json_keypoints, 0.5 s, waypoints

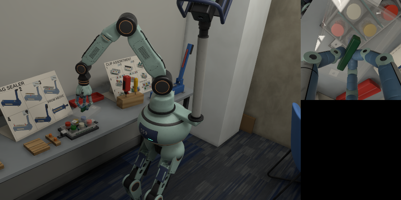R 269 -334 130, 0 -1 -100, 27 -96 1, 7, tips 0 -18 147, 8 6 143, -3 6 145. Base. Camera 1166 918 920, -69 -58 -43, -67 74 8
{"arm": {"points": [269.2, -332.8, 250.0, 264.9, -321.0, 129.9, 272.3, -347.4, 130.1], "thumb": [0.0, -18.3, 146.6], "index": [8.4, 5.5, 143.4], "middle": [-3.5, 5.8, 145.4]}, "base": [0.0, 0.0, 0.000]}

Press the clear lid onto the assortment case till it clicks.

{"arm": {"points": [320.4, -323.2, 237.3, 321.3, -314.3, 117.2, 321.4, -334.3, 117.4], "thumb": [0.0, 3.6, 134.6], "index": [-4.6, -5.5, 134.4], "middle": [10.3, -15.3, 130.6]}, "base": [-0.6, 0.0, 0.000]}
